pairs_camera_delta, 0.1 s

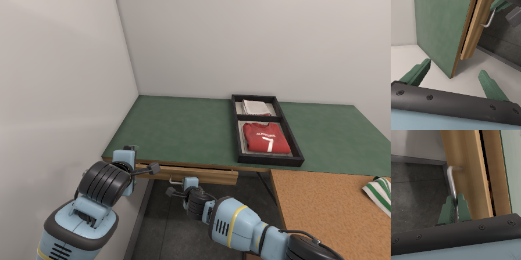R -47 231 770, -28 -4 96, 5 -100 -3, 10. L -193 111 562, -8 3 100, -6 100 -3, 100. Base. Head 5 42. Camera 1412, 0 -74 -67

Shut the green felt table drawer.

R: position x=+2 y=-6 z=+8 rotation rx=+0.1 ry=+0.4 rz=+0.3 grip=-10 | L: position x=+0 y=+0 z=+1 rotation rx=-0.1 ry=+0.0 rz=+0.0 | head pan=+0.0 tilt=-0.2
